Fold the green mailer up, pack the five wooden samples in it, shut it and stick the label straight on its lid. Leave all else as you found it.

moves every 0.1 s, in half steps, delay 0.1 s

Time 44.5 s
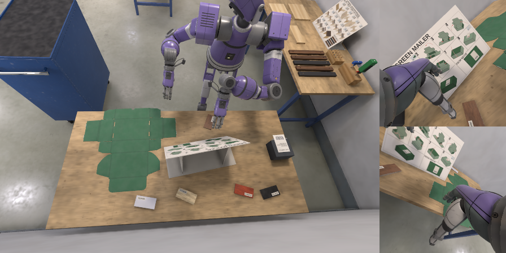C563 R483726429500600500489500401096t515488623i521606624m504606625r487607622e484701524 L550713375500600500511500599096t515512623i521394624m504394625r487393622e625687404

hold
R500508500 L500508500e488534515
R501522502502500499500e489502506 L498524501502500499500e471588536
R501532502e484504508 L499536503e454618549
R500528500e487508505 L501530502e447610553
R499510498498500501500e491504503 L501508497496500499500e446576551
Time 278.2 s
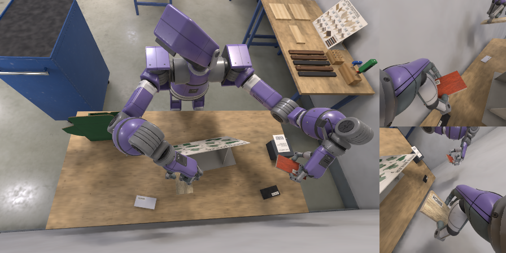C563 R503649277498591460600500497032t516516608i515580612m507544563r490542556e443657328 L604655291477597511540499591031t516484608i516420611m506455563r490457555e619660357

B490489500
B489486500
B487483500
B484480500
B482478500
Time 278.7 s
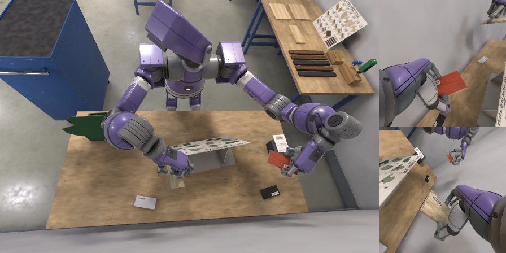C563 R495649282498592460600500497032t516516608i515580612m507544563r490542556e436657332 L596655295477597511540499591031t516484608i516420611m506455563r490457555e612660361

B480476500
B478474500
B476471500
B475470499
B474468499
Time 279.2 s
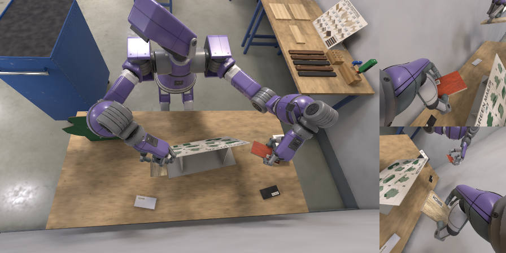C563 R479649292498591460600500497032t516516608i515580612m507544563r490542556e421657342 L581654305477597511541499591031t516484608i516420611m506455563r490457555e597660370

B473467500
B471464500
B470463500
B469462500
B468461500
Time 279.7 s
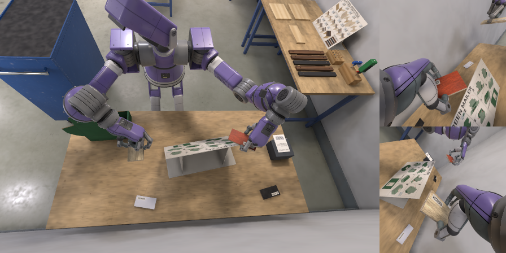C563 R458649304498591460600500496032t516516608i515580612m507544563r490542556e400657354 L559654318477597511541499591031t516484608i516420611m506455563r490457555e576660383

B468462500
B467460500
B467460499
B468461499
B468460500
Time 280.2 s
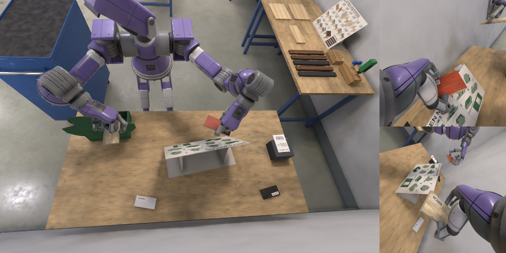C563 R434649319498591460600500496032t516516608i515580612m507544563r490542556e377657369 L535654333477597511541499591031t516484608i516420611m506455563r490457555e552660397

B469461500
B469462500
B469463500
B470463500
B471464500
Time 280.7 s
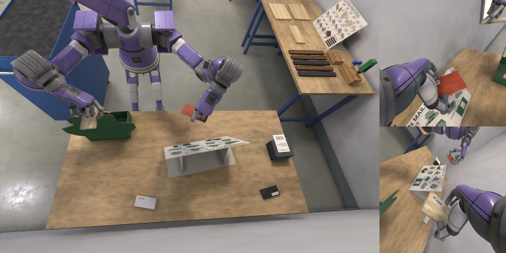C563 R411649333498591460600500496032t516516608i515580612m507544563r490542556e353657383 L512654347477597511541499591031t516484608i516420611m506455563r490457555e529660411

B472467500
B474469499
R504500499 Lt500489497i501510499 B475469499
B476471500
B478473500
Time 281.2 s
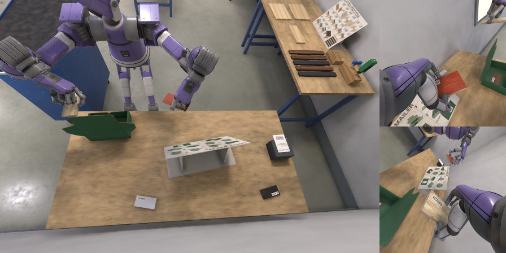C563 R391649345498591460600500496032t516516608i515580612m507544563r490542556e333657396 L493654359477597511541499591031t516484608i516420611m506455563r490457555e509660424

B480476500
B482478500
B485481500
B486483500
B488486500
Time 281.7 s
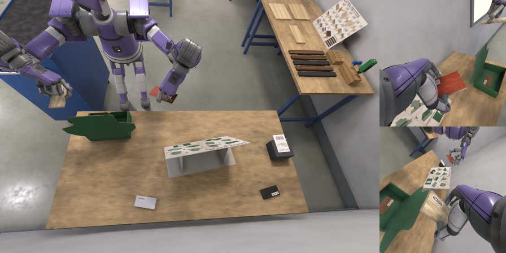C563 R377649354498591460600500496032t516516608i515580612m507544563r490542556e319657404 L479654367477597511541499591031t516483608i516419611m506455563r490457555e495660432

B491489500
B493492500
B495494500
hold
hold
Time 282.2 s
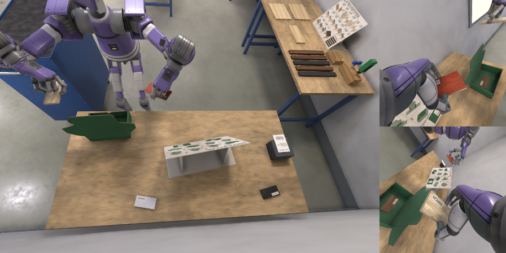C563 R372649357498591460600500496032t516516608i515580612m507544563r490542556e313657408 L474654371477597511541499591031t516483608i516419611m506455563r490457555e489660437

hold
hold
hold
hold
hold
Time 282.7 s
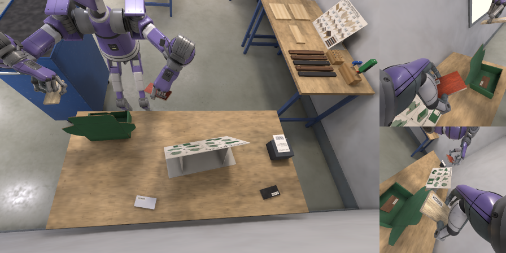C563 R372649357498591460600500496032t516516608i515580612m507544563r490542556e313657408 L474654371477597511541499591031t516483608i516419611m506455563r490457555e488660437

hold
R503500508500506500500
R505500519500514500500
R507500531500522500500
R511500541500530500500
R515500548500536500500
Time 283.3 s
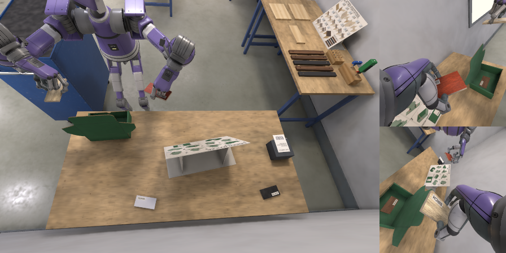C563 R373649361494591460599500486032t516516608i515580612m507544563r490542556e311658409 L474654371477597511541499591031t516483608i516419611m506455563r490457555e488660437

R516498550500538500500
R515498552500538500500e491476503
R514500550502536499500e484458508
R514500550502538499500e484448510
R513502548500536500500e495446508
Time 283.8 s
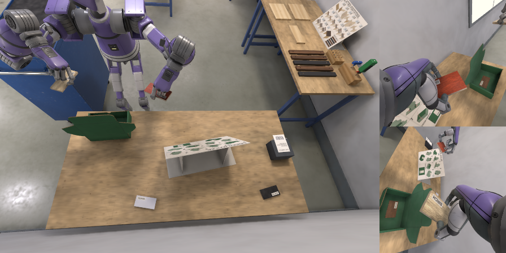C563 R376649374481591464588500453032t516516608i515580612m507544563r490542556e309653410 L474654371477597511541499591031t516483608i516419611m506455563r490457555e488660436

R514518538500536500500e498456507
R515538524502532499500e499472504
R515564507502528499500e501482504
R515586495500526500500e507510495
R514594486500524500500e515532488
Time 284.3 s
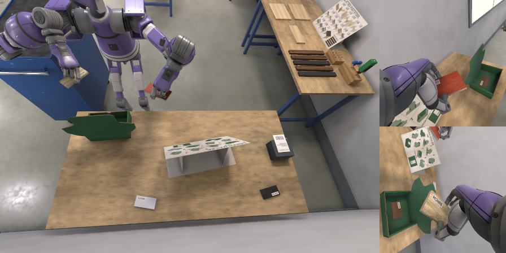C563 R380657383470591472569501428032t516516608i515580612m507544563r490542556e308642412 L474654371477597511541499591031t516483608i516419611m506455563r490457555e488660437

R515596484502522499500e521540486
R515600484499524498500
R516598486499524498500
R516600486500524500500
R514596484500524500500
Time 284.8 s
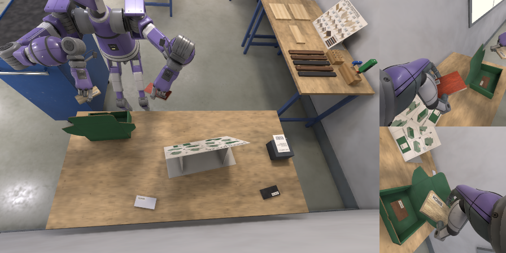C563 R384684379465592480551500414032t516516608i515580612m507544563r490542556e314654408 L474654371477597511541499591031t516483608i516419611m506455563r490457555e488660437

R514600484500524500500e531548493
R515598484498522501500e534546494
R516598486498522501500e535550496
R516600486500524500500e538554499
R514594484499522498500e537550502
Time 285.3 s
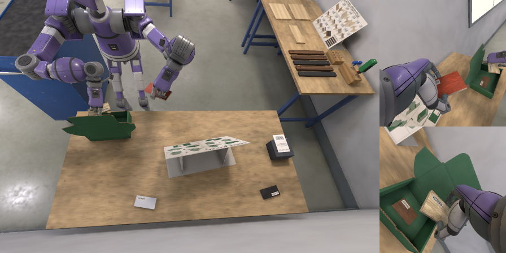C563 R387711375461591488530501405032t516516608i515580612m507544563r490542556e323667406 L474654371477597511541499591031t516483608i516419611m506455563r490457555e488660437

R512586487497520499500e534546505
R509566490500516500500
R506544494500510500500
R503524497
hold
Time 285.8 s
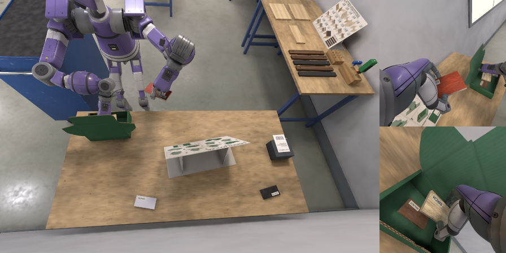C563 R390732372459591495513501401032t516516608i515580612m507544563r490542556e332678407 L474654371477597511541499591031t516483608i516419611m506455563r490457555e488660437

hold
hold
R500512500
R500528500
R500546500500502500500
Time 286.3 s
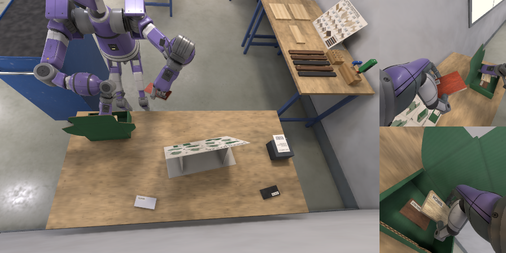C563 R390734372460591495513500401032t516516608i515580612m507544563r490542556e332679407 L474654371477597511541499591031t516483608i516419611m506455563r490457555e488660437

R500558500
R503566501e507528508 Lt502490497i501511497
R503562501e509524507
R500552500e505522509
R500540500e503518509
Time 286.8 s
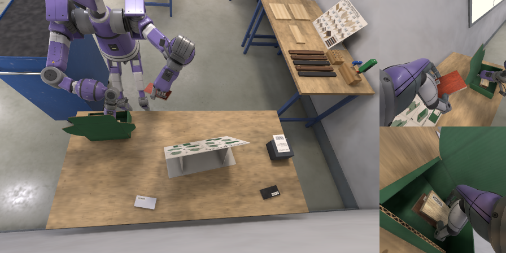C563 R391750372459591496512501401032t516516608i515580612m507544563r490542556e334687409 L474654371477597511541499591031t517483608i515420611m506455563r490457555e488660436

R501530502e503514508
R500518500e501508504
hold
R498508501
hold
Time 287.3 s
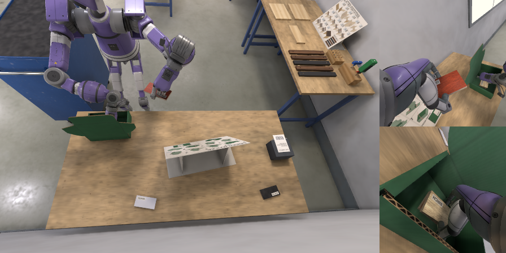C563 R391755372460591495512500401032t515516608i515580612m507544563r490542556e335689411 L474654371477597511541499591031t517483608i515420611m506455563r490457555e488660437

Lt499490497
Rt502508499i501492499r500501500 L497502499
R498504501t501503500i500497500 L489510500500498500500e506510506
R498500501t500499501i500500501r500499500 L477522500500496500500e514518516
R498494501t500498502i500501502r500499500 L460540500500492500500e521530524
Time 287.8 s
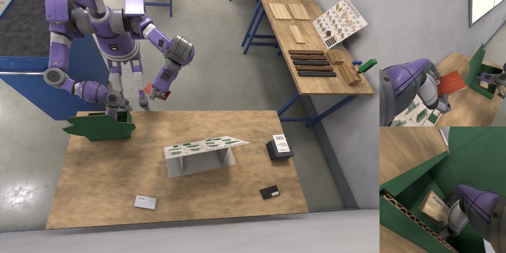C563 R391755372460591496512501401032t514516607i515581613m507544563r490543556e335690411 L472656371477597511540499592031t516483608i515420611m506455563r490457555e489661437

R498486501t499498503i500501504 L442554500500488500500e517544524
R500476500t499497505i500502505 L432566501501486502500
R499466498t499495507i500505508m500500502r500500502 L430564502499488503500
R500450500t500492512i500507509m500499506r500499505 L428570501500488500500
R500432500t499486511i500513506m500498507r500499505 L428570501500486500500
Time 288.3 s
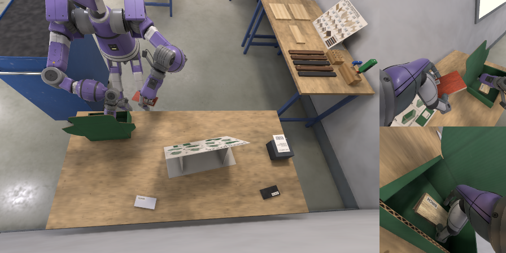C563 R391749372460591495512500401041t513510615i514587621m507544564r490542557e334688410 L456672371476597508530500595031t516483608i515420611m506455563r490457555e492673442

R496422499500498500500t500488507m500499507r500499506e483458487 L429568502501486502500
R488422502501494497500t503494502m499500505r500499505e473456489 L429566502501486502500
R472426504500488494500t502497500m499501504e444458497 L426568501500486500500
R456432507500482487500e417462507 L426570501500488500500
R442438510501476485500r500500501 L428568501500488500500
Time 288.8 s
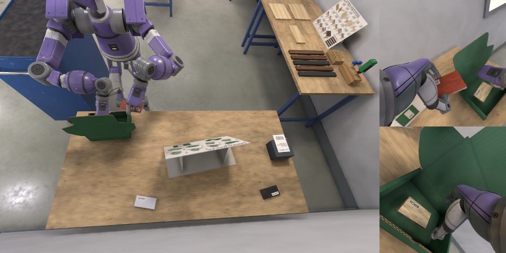C563 R387729373464593492519499402059t515497624i514598626m506543573r490540565e326678408 L436690371475597505517499599031t516483608i515420611m506455563r490457555e488686443

R432444512500472483500 L429568502500486500500e463550497
R428444511500470481500 L429566502498486501500e456552497
R430446513500470483500 L430566502498488501500
R429444511500470483500 L428568501500488500500
R429446511501470480500 L428568501500486500500
